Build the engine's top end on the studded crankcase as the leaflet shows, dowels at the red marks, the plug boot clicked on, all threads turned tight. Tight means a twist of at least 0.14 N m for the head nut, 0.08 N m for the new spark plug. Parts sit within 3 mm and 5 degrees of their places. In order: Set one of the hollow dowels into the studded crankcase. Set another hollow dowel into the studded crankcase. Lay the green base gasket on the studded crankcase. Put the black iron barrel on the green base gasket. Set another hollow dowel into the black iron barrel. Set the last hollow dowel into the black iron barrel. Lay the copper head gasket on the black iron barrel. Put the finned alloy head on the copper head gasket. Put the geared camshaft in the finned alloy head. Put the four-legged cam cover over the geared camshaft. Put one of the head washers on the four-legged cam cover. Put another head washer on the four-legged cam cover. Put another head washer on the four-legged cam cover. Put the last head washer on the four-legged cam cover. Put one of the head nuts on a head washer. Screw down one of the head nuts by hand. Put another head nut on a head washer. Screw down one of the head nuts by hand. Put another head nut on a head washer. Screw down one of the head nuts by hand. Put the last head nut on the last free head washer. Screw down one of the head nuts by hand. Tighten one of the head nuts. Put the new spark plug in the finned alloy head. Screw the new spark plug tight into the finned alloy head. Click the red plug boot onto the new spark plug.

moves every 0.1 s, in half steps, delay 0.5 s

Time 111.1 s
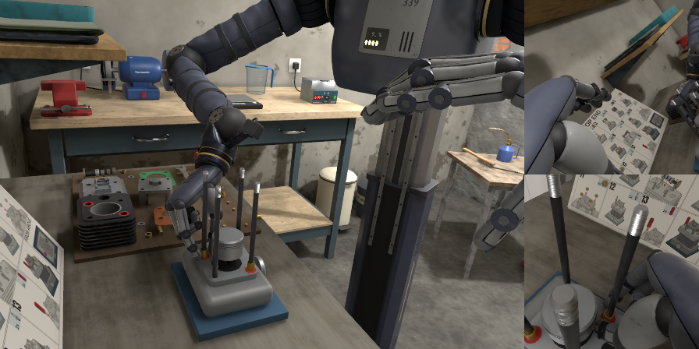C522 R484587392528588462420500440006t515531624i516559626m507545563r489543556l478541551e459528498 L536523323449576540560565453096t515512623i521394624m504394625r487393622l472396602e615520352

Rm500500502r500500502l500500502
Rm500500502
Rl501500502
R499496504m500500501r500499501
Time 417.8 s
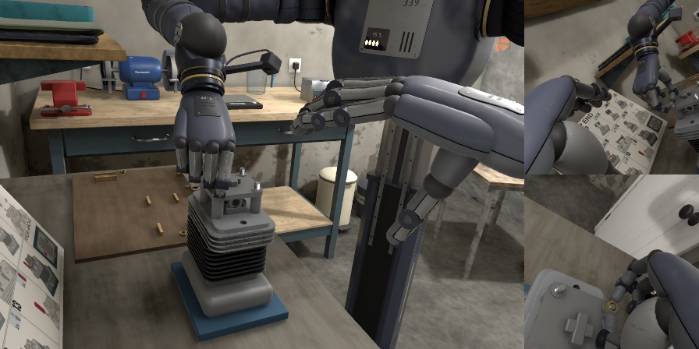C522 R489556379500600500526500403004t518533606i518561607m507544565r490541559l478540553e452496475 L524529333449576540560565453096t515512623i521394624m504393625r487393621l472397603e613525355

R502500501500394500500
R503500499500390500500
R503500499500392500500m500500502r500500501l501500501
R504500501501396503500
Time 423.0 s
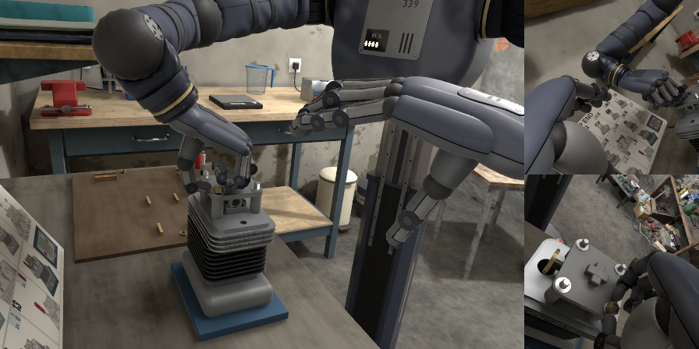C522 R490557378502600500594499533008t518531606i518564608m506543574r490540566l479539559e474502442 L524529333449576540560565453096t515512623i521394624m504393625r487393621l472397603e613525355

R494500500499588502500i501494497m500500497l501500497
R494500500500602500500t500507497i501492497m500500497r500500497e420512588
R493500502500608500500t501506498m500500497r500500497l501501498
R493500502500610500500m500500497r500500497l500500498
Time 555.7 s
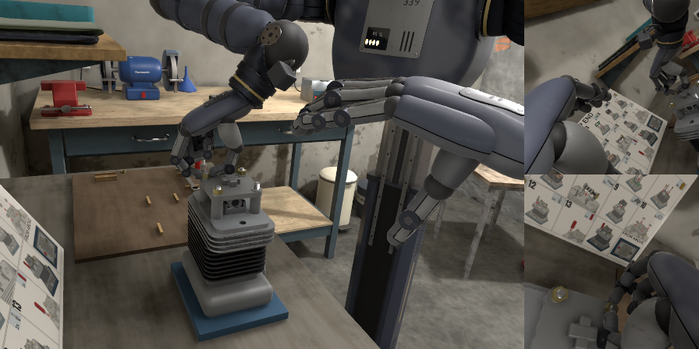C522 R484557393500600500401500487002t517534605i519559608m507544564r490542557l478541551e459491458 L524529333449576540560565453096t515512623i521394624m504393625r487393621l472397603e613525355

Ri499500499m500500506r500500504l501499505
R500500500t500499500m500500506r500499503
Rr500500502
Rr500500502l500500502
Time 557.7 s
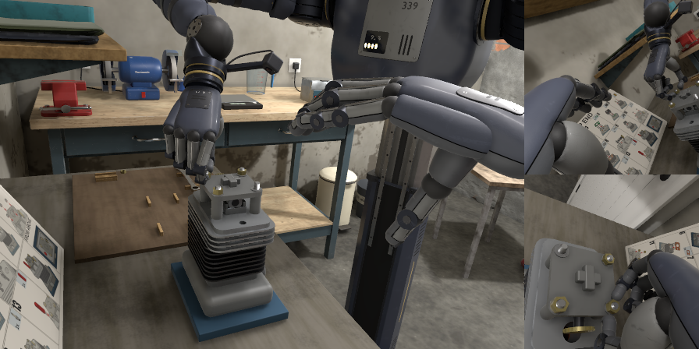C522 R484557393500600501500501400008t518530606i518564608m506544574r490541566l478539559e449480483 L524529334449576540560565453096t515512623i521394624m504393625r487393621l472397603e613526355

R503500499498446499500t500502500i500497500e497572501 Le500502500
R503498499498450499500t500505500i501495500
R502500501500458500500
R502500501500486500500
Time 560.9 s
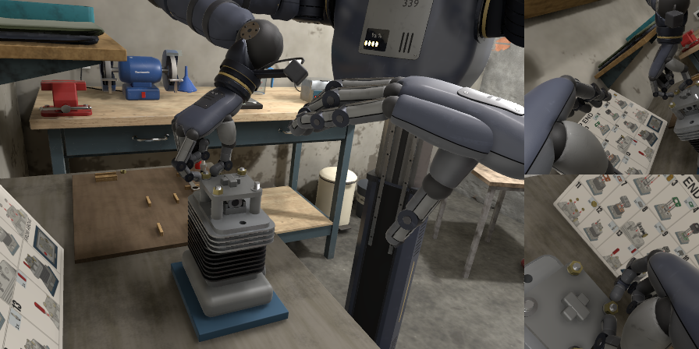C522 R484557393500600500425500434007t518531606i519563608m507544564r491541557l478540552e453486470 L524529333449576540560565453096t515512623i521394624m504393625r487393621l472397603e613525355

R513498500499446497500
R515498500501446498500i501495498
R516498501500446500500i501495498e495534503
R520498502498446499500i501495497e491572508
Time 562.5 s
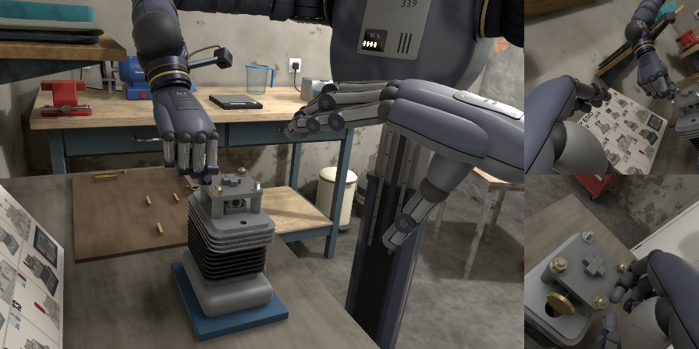C522 R481557390500600500551500414003t518534606i518561610m507544574r490541566l479539560e449487484 L523529333449576540560565453096t515512623i521394624m504393625r487393621l472397603e613526355

R516500509500584500500t503504499i502489494m500500497r500500497l500500498e508540473
R518498503498584499500t502497504i500501500m500500503r500500503l500500502
R518498502500574500500t503490505i499510501
R515498498500554500500t504488505i498511501r500500503
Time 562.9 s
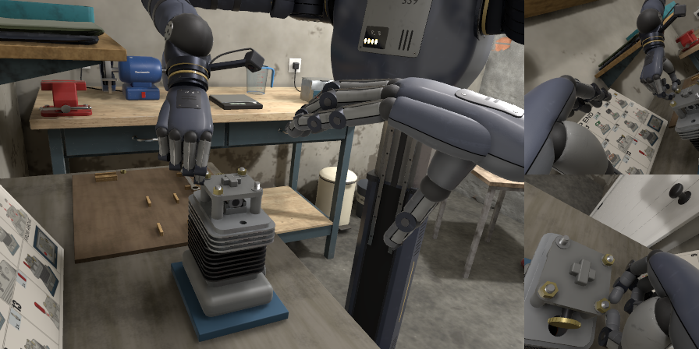C522 R481557391500600500509500400000t516537604i519560609m507544570r490541562l479540556e448485487 L523530333449576540560564453096t515512623i521394624m504393625r487393621l472397603e613524355

R509500497499536502500t505491501i499509500m500500502r500500502l500500502
R501500498501518503500t501498499i500503500m499500503r500500502
R499500502502506501500t499501499i500499500l500500502
R499500502m500500502
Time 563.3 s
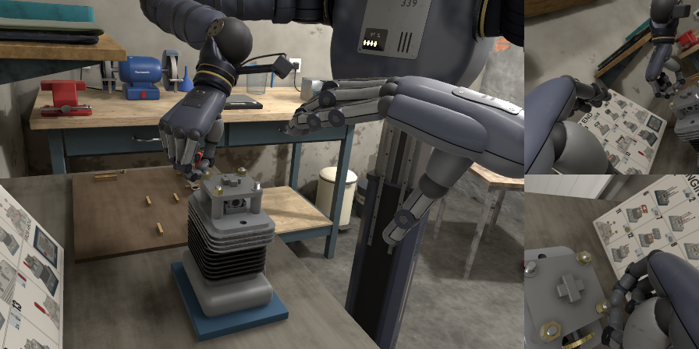C522 R482557393500600500451500413000t514538605i519556607m507543569r490540562l479540556e450495483 L523529334449576540560564453096t515512623i521394624m504393625r487393621l472397603e613525355

Rt499501499i500498500r500500501
hold
hold
R497486503
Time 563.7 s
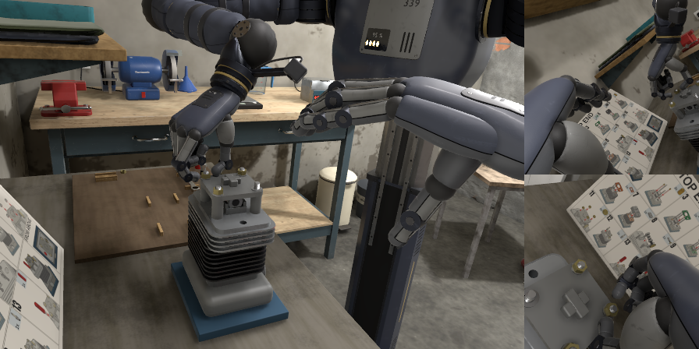C522 R484557392500600500433500426012t519528607i518567608m506543573r490540565l479539558e452497476 L524529333449576540560565453096t515512623i521394624m504393625r487393621l472397603e613525355

R491472510500502500500e492478512
R478472524500506500500
R466480542500512500500
R450484558500516500500
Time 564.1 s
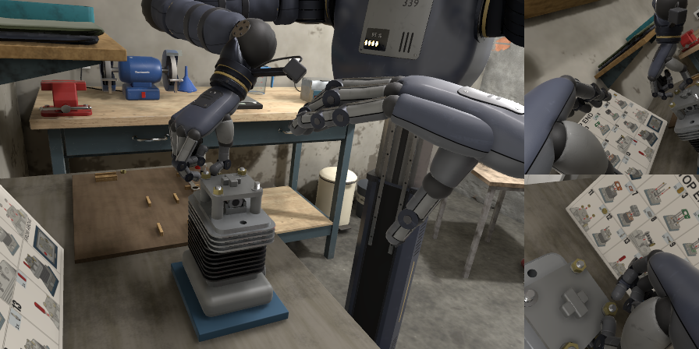C522 R484557393500600500433500426010t518529606i518565608m506543574r490540566l479539559e452498476 L524529333449576540560565453096t515512623i521394624m504393625r487393621l472397603e613525355

R440486571500520500500
R437492581500522500500e488488586
R438502583500522500500e493490588
R442512585500524500500e497494591
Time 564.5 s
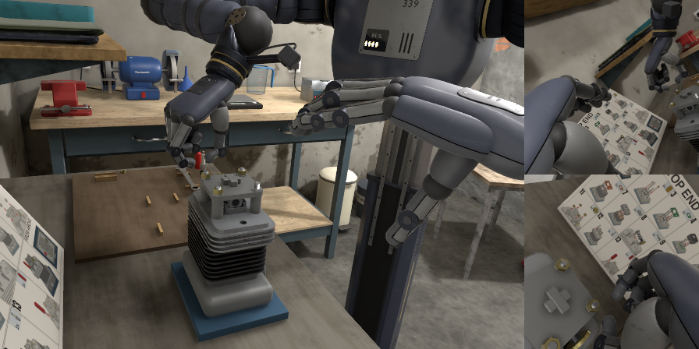C522 R480552396500600500430500428010t518529606i518564608m506543574r490540566l479539559e451494478 L524529333449576540560565453096t515512623i521394624m504393625r487393621l472397603e613525355

R450522587501524498500
R452528586500524500500
R455534584502524501500t500499500i500501500
R457538585502524501500
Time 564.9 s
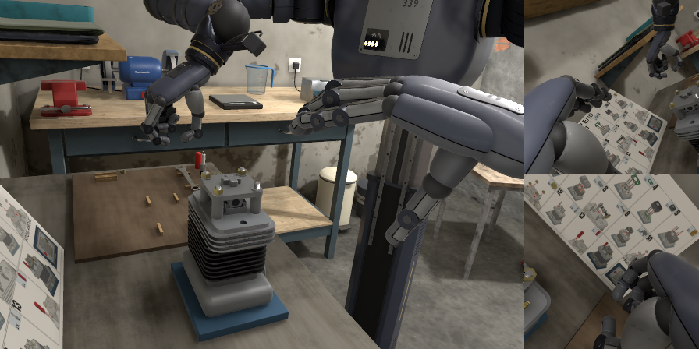C522 R468550412500600500420500440010t518529606i518564608m506543574r490540566l479539559e447493495 L523529333449576540560565453096t515512623i521394624m504393625r487393621l472397603e613525355

R457540585502526501500
R457540585500526500500e523494568
R455540584500526500500
R453542584500526500500
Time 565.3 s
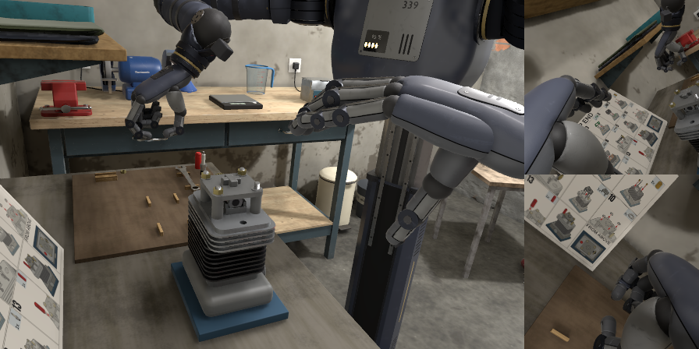C522 R458554429500600499412500453010t518529606i518564608m506543574r490540566l479539559e448493515 L524529333449576540560565453096t515512623i521394624m504393625r487393621l472397603e613526355

R453544582500528500500i500501500
R453542582502528501500
R453542582502528501500
R454544580500528500500
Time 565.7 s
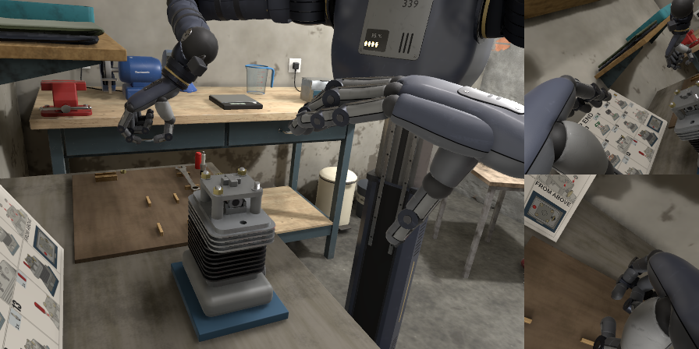C522 R448563447500600500404500471011t518528606i518565608m506543574r490540566l479539559e453493531 L524529333449576540560565453096t515512623i521394624m504393625r487393621l472397603e613525355

R454544580500528500500t500499500
R453544582500528500500
R452544581499528502500
R453542577499528502500
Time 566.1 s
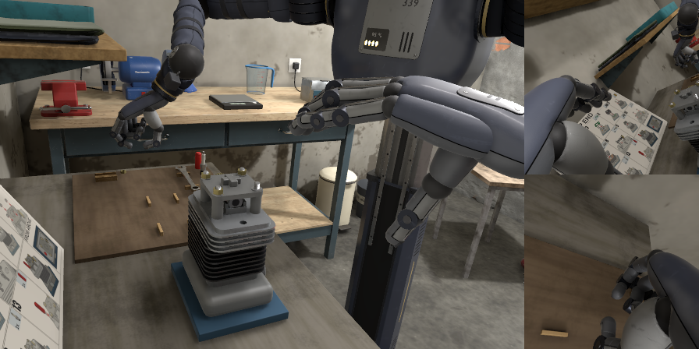C522 R437573468500600500400500494011t518528606i518566608m506543574r490540566l479539559e458492543 L524529334449576540560565453096t515512623i521394624m504393625r487393621l472397603e613525355

R456542574502528501500
R464544562502524501500
R473546546500516500500
R483542526500508500500
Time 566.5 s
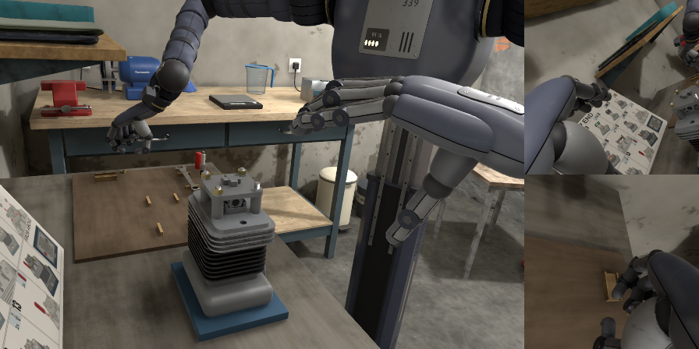C522 R427583486501600500401501515012t518528606i518566608m506543574r490540566l479539559e462491549 L524529334449576540560565453096t515512623i521394624m504393625r487393621l472397603e613525355

R495534509500504500500
R499518502
hold
hold
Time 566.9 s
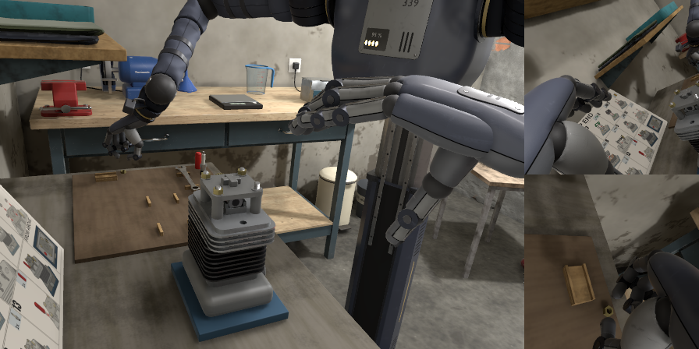C522 R418593500500600500406500533012t518528606i518566608m506543574r490540566l479539559e463492550 L524529334449576540560565453096t515512623i521394624m504393625r487393621l472397603e613525355

R503500499
R500502500
R498512508
R495522515500498500500
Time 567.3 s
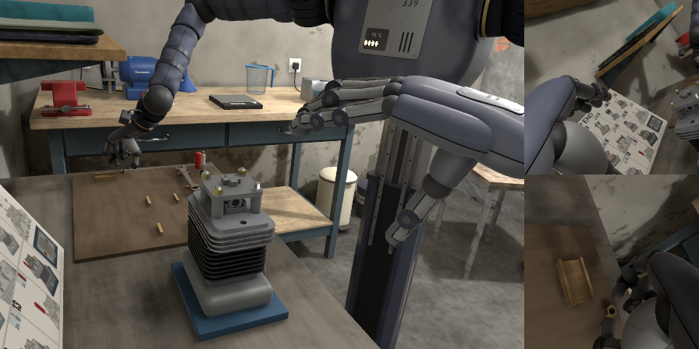C522 R416599503500600500407501536012t518528606i518566608m506543574r490540566l479539559e461494547 L523529333449576540560565453096t515512623i521394624m504393625r487393621l472397603e613525355

R497524518
R498520514
R498512508
hold
hold
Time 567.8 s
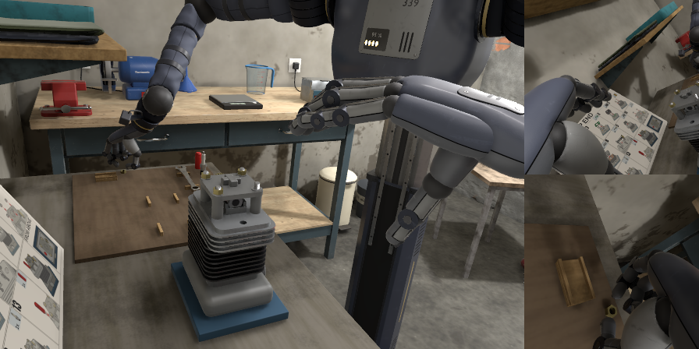C522 R416599503500600500407500536012t518528606i518566608m506543574r490540566l479539559e461494547 L524529334449576540560565453096t515512623i521394624m504393625r487393621l472397603e613525355

Rt500504500i500496500
Rt500505500
Ri500495500
Ri501496500
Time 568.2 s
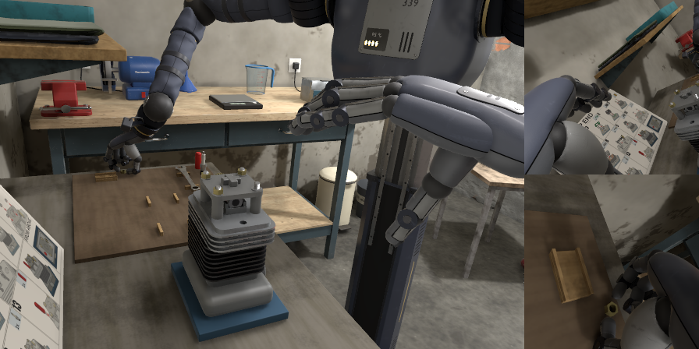C522 R416604506500600500406501535012t518528606i518566607m506543574r490540566l479539559e461496546 L524529334449576540560565453096t515512623i521394624m504393625r487393621l472397603e613525355

Rt500502500i501496500
Ri501496500
Rt500503500i500496500
Rt500500499i500499499m500500499
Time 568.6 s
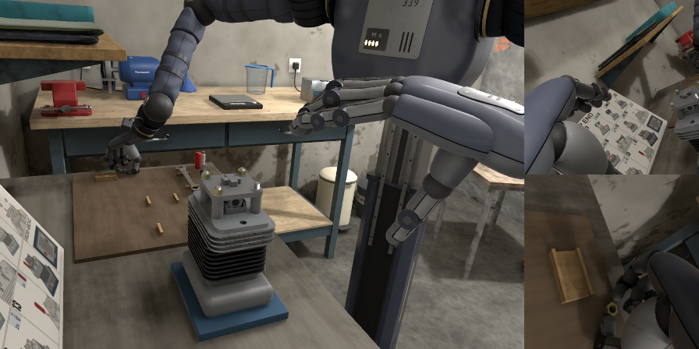C522 R416604506500600500406500535008t518530606i518563607m506543574r490540566l479539559e461496546 L524529334449576540560565453096t515512623i521394624m504393625r487393621l472397603e613525355

Rt500502498i500498498m500500497r500500497l500500498
hold
Rt500504499i500497499m500500497r500500497l501500497
Rm500500497r500500497
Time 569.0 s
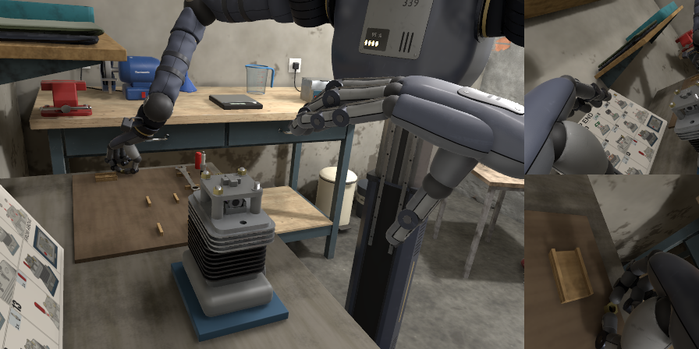C522 R416604506500600500406500535003t518533606i519559607m506543574r490540566l479539559e461496546 L524529334449576540560565453096t515512623i521394624m504393625r487393621l472397603e613525355

Ri501496499m500500497l501501498
Rm500500497r500500497l500500498
Rm500500497r500500497l500500498
R500498500
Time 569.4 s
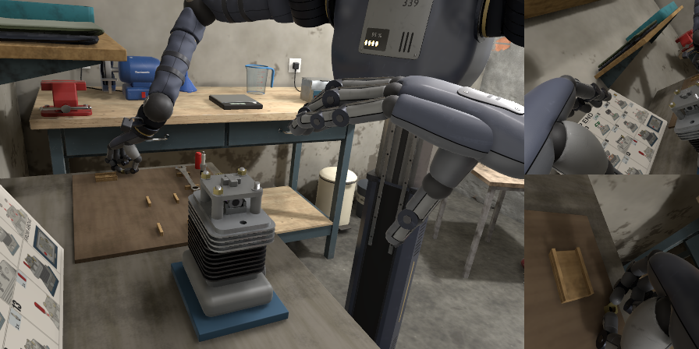C522 R416604506500600500406500535002t517534606i518558607m507543572r490540564l479539558e461496546 L524529334449576540560565453096t515512623i521394624m504393625r487393621l472397603e613525355

R501488498500498500500m500500497r499501498l500501498
R504474493499496502500
R513468479499488502500
R522466463500480500500t501504498i500496498m500501499r500501499
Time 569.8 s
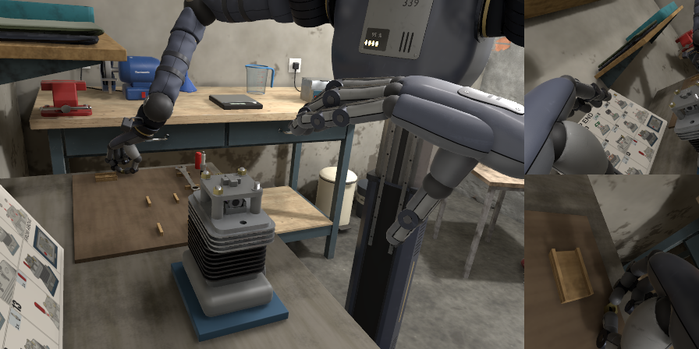C522 R416604506500600500406500535002t517534606i519558607m507543569r490540561l479540556e461496546 L524529334449576540560565453096t515512623i521394624m504393625r487393621l472397603e613525355

R534460446502470501500
R543456430500462500500
R547454423501458498500
R548454421500458500500
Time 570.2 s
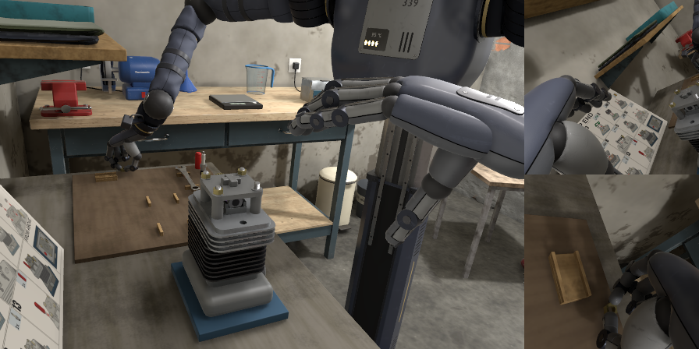C522 R416602506500600500406500534002t517534606i519558608m507544565r490541558l479541553e462494548 L523529333449576540560565453096t515512623i521394624m504393625r487393621l472397603e613525355

R548454421500458500500
R550454421500458500500
R550454421498458499500
R550454419499458497500
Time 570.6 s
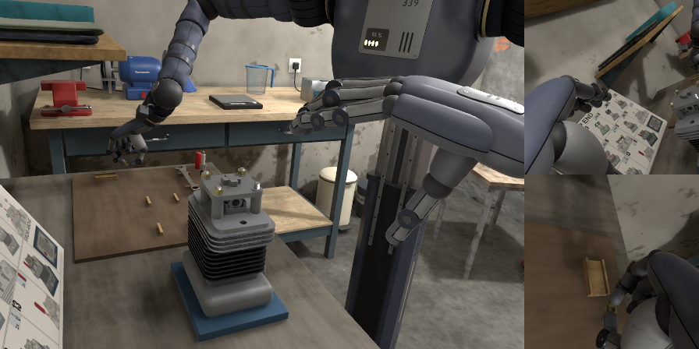C522 R423593494500600500401500513002t518534606i518558608m507544564r490542558l479541553e463492550 L524529334449576540560565453096t515512623i521394624m504393625r487393621l472397603e613525355

R550454421501460498500e484500478
R550454421500460500500e481500473
R550454419498460499500e480502469
R552456420500460500500e478504464
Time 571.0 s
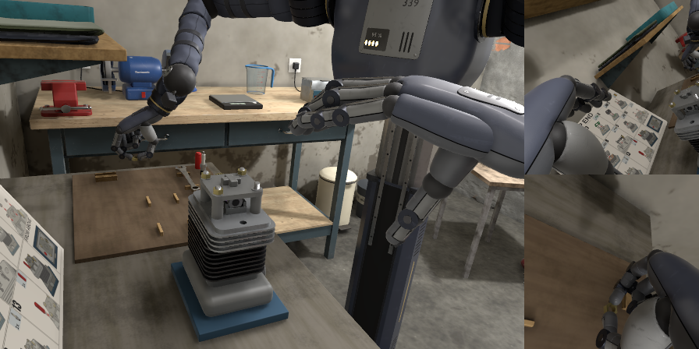C522 R433583477499600501402499481002t518534606i518558608m507544564r490542558l479541553e463491550 L524529334449576540560565453096t515512623i521394624m504393625r487393621l472397603e613525355

R552456422500460500500e477502459
R552456422499460497500e477500453
R554456422499460497500
R554456422500460500500
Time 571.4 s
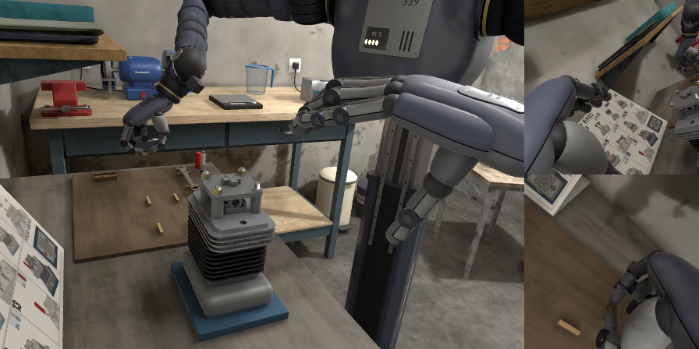C522 R443574462500600501411500455002t518534606i518558608m507544564r490542558l479541553e460491545 L524529334449576540560565453096t515512623i521394624m504393625r487393621l472397603e613525355

R556458423500460500500
R556460421500460500500
R558464422498460499500e482490423
R562468423498460499500e485486420
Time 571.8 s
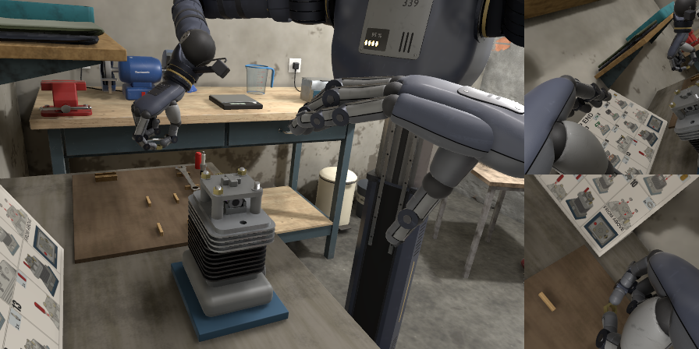C522 R455563442500600500431500428002t518534606i518558608m507544564r490542558l479541553e455492536 L524529334449576540560565453096t515512623i521394624m504393625r487393621l472397603e613525355

R564476424500460500500e490490413
R566482422500462500500e496494406
R568492423501462498500e500494408 Le500502500
R570500423499462497500t500503499i501495498r500501500e506496406
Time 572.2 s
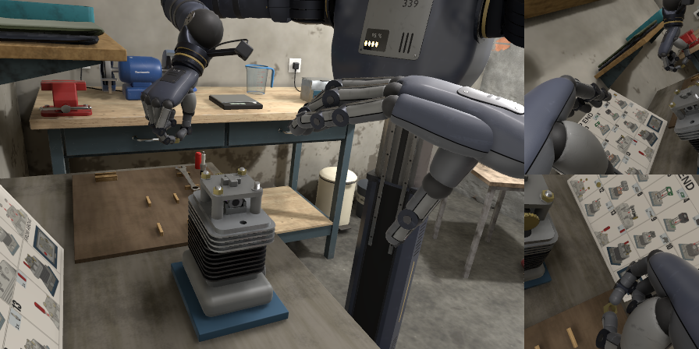C522 R467554425500600501456500410002t518534606i518558608m507544564r490542558l479541553e450491522 L524529334449576540560565453096t515512623i521394624m504393625r487393621l472397603e613525355

R569504425498464499500
R568504429498466499500
R560510443500472500500
R545510456498478499500
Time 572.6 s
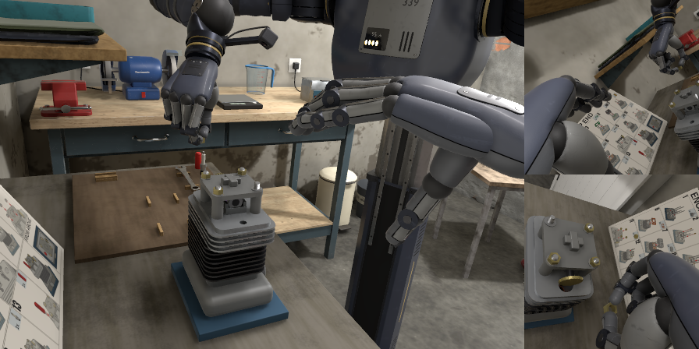C522 R481548408499600501485500401002t518534606i518558608m507544564r490542558l479541553e447489503 L524529334449576540560565453096t515512623i521394624m504393625r487393621l472397603e613524355

R525516472498486499500
R510524488
R503518499500498500500
hold
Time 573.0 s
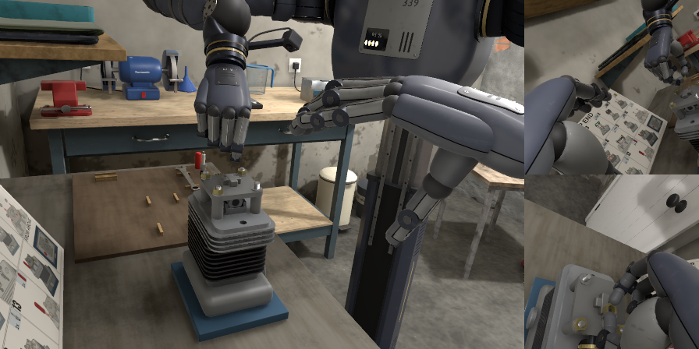C522 R494548393500600500509500400002t518534606i519557608m507544564r490542558l479541553e449489482 L523529333449576540560565453096t515512623i521394624m504393625r487393621l472397603e613525355

R500498500498500499500
hold
R502500501t500505498i501495497
R501504503r500501499l500501499
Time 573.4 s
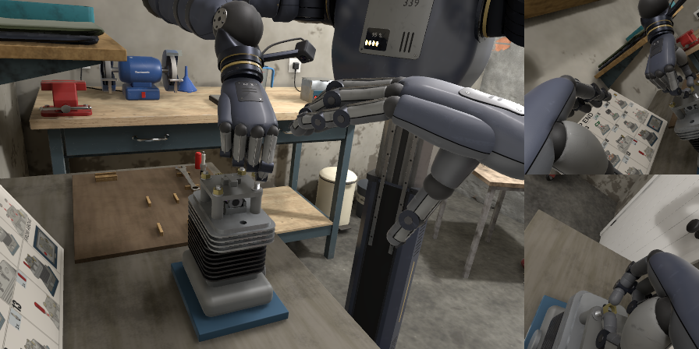C522 R503552384500600500524500403002t518534607i519557608m507544564r490542558l479541553e452492474 L524529333449576540560565453096t515512623i521394624m504393625r487393621l472397603e613525355

R501508503t500506498i501494497m500500499
R500510500l500501499
R500510500r499500499
hold
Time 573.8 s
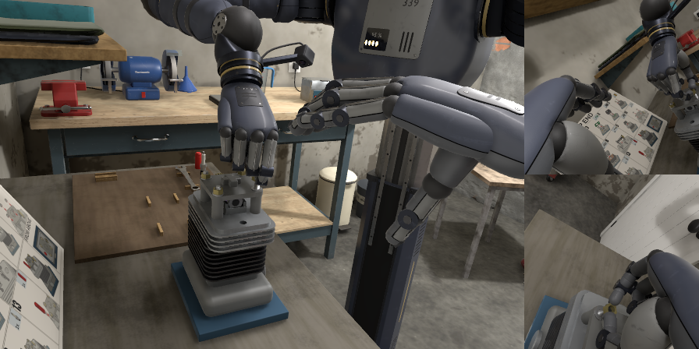C522 R503553384500600500524500403002t518534607i519557608m507544564r490542558l479541553e452492474 L524529333449576540560565453096t515512623i521394624m504393625r487393621l472397603e613525355

R502502501500502500500
R500500500500512500500e501496496
R500502500500526500500
R499502502502546501500
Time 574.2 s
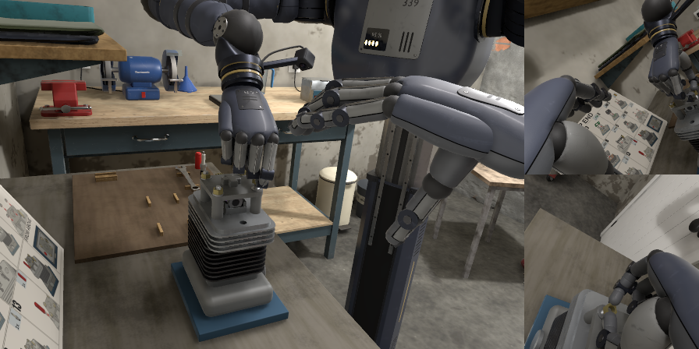C522 R503555384500600500524500403002t518534607i518557608m507544563r490543557l478542552e452493474 L524529334449576540560565453096t515512623i521394624m504393625r487393621l472397603e613525355

R499502502502562501500
R497502501500574500500
R497502501500582500500e523518455
R497502501500584500500
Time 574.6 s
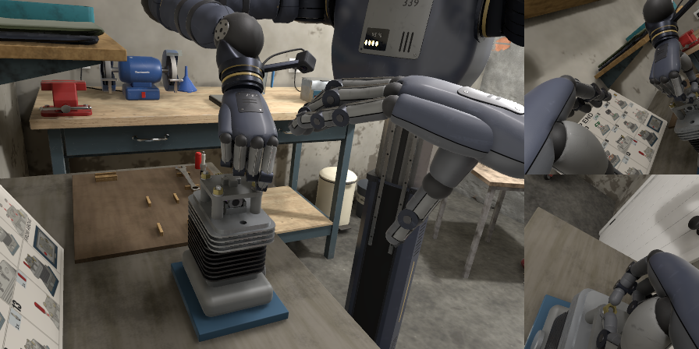C522 R503555384500600500522500403002t517534607i518557608m507544563r489543556l478542551e452493473 L524529334449576540560565453096t515512623i521394624m504393625r487393621l472397603e613525355

R497502501499584502500
R497502501501584503500
R497502501502584501500e546520439
R499502502502578501500e546504441
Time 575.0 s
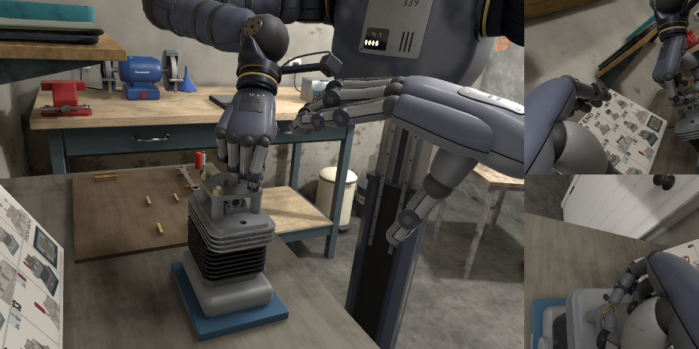C522 R503555385500600500478500403002t517534607i518557608m507544563r489543556l478542551e454497469 L524529334449576540560565453096t515512623i521394624m504393625r487393621l472397603e613525355

R499502502502570501500e540480445
R497502501502554501500e530472459
R497502501500536500500t501505498i501496497e519476474
R497502501500520500500t500502499i500499499
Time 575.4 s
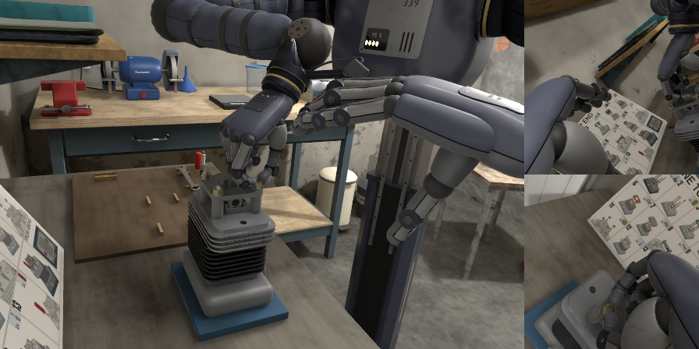C522 R503555385500600500425500434002t517533607i518557608m507544563r489543556l478542551e462502457 L524529334449576540560565453096t515512623i521394624m504393625r487393621l472397603e613525355

Rt500499500i500501500
Rt500498500i500502500
Rt500496501i499504500
Rt500496500
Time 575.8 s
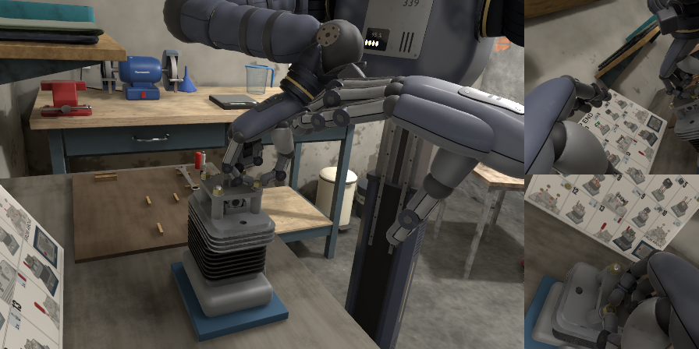C522 R503555385500600500402500479002t517533607i518557608m507544563r489543556l478542551e470500446 L524529333449576540560565453096t515512623i521394624m504393625r487393621l472397603e613525355

hold
Ri500501500
Rt500501500i500501500
hold
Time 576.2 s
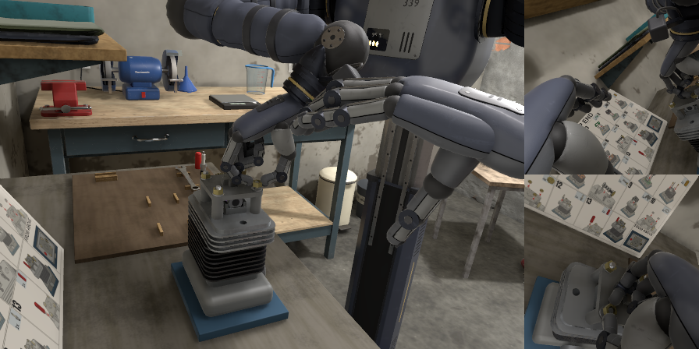C522 R503555385500600500401500488004t517532607i518558608m507544563r489543556l478542551e471498444 L524529333449576540560565453096t515512623i521394624m504393625r487393621l472397603e613525355

hold
R500500500500484500500t500501500e492478504
R500500500500466500500e484458510
R500498500500442500500i500502500m500500501r500500501l500500501
R499500502500420500500
R499500502500404500500m500499503r500499502
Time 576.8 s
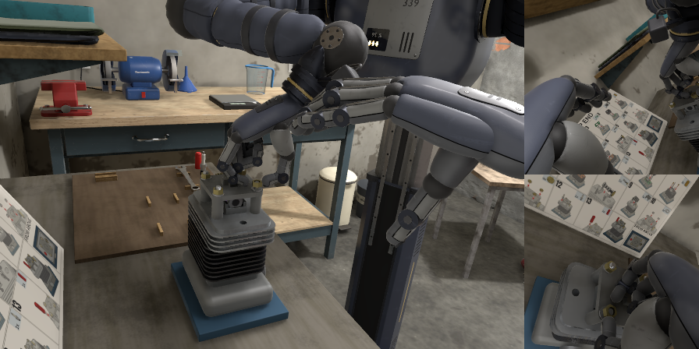C522 R503556385500600500401500488009t517529607i518562608m507544563r489543556l478542551e471498444 L524529333449576540560565453096t515512623i521394624m504393625r487393621l472397603e613525355

R497500501501398498500m500499503r500499502l500500501
R498498499499394497500m500499506r500498504l501497503
R501498498498394499500m500500506r500499505l501498503e459476571
R501500498498404499500m500500506r500500504l500500503
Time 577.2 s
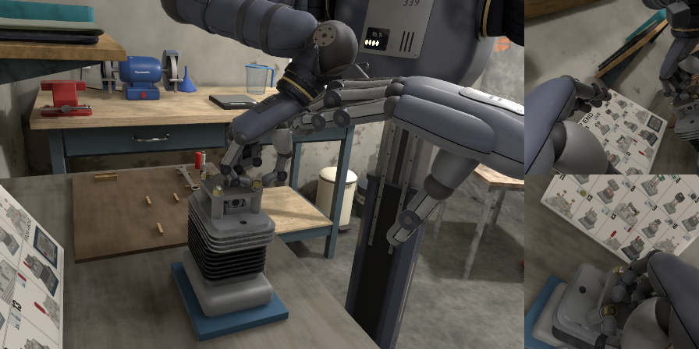C522 R503556385500600500410500456009t517530607i518563608m507544563r489543557l478542552e467492447 L524529333449576540560565453096t515512623i521394624m504393625r487393621l472397603e613525355

R501500498499414497500r500501503l500500503
R501498498501422498500t501501499m500500502r500500502l500500502
R499498497499432497500r500500502e501466503
R499498496499440497500m500500501l501500501
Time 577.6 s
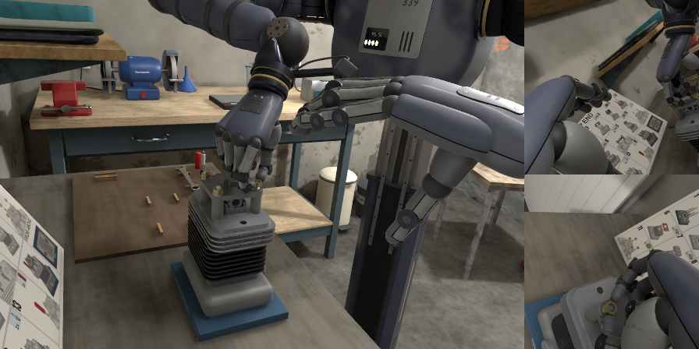C522 R502556385500600501466501406008t517530607i518564608m507543569r490541560l478540554e457489463 L523529334449576540560565453096t515512623i521394624m504393625r487393621l472397603e613525355

R501498496498446499500t500505500i500495500r500499502l501499502
R501500498500454500500
R500500500500472500500
R500500500500502500500i500499500
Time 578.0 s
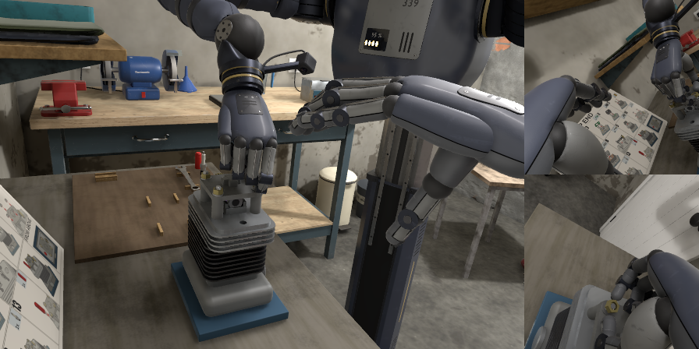C522 R503556385499600501522501402008t517530607i518564608m507543573r490541564l478540557e453482471 L524529334449576540560565453096t515512623i521394624m504393625r487393621l472397603e613525355

R499502502500530500500t500499499i500497499r500500499
R501502504500546500500t500503497i501494497m500500497r500500497l500500498
R501500504500552500500t501506496i502492496l501500497e502482501
R499500504500558500500m500500497r500500497
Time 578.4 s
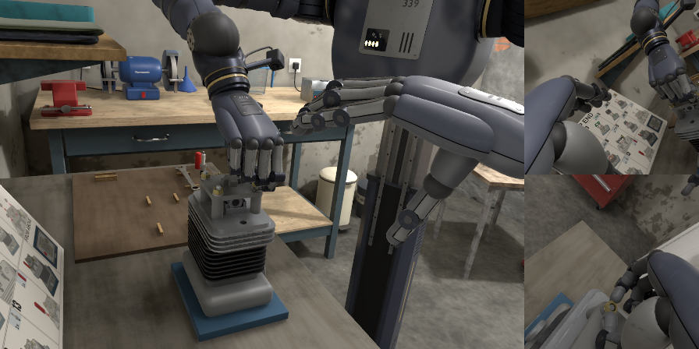C522 R503556384500600500560500420002t518534606i518560608m507543574r490540566l479539559e453482470 L524529333449576540560565453096t515512623i521394624m504393625r487393621l472397603e613525355

R499500504500566500500t501506498i501491496m500500497r500500497l501501497
R499498504500574500500i501491496m500500497r500500497
R499498502499584502500m500500497r500500497l500500498
R501500503499596502500m500500497r500501497l500500498
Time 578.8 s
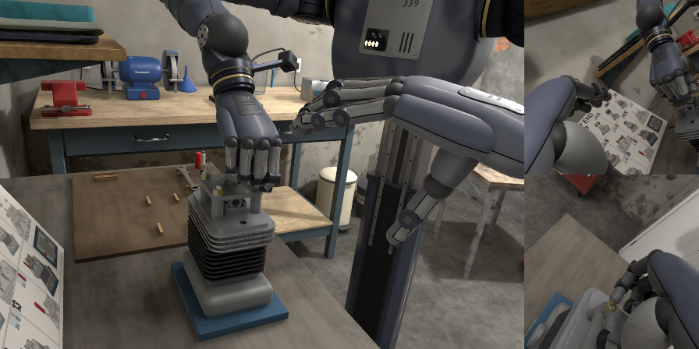C522 R503556385500600500540501409002t517535605i518560608m507543572r490540565l478539558e454479470 L524529333449576540560565453096t515512623i521394624m504393625r487393621l472397603e613525355

R501500503499604502500e536524432
R501500503499606502500t500504498i501493496m500500497r500501497l500501498
R501500503499604502500i501494496l500501498
R502500501502598501500t501504498i501495497m500501498r500501498e555526431
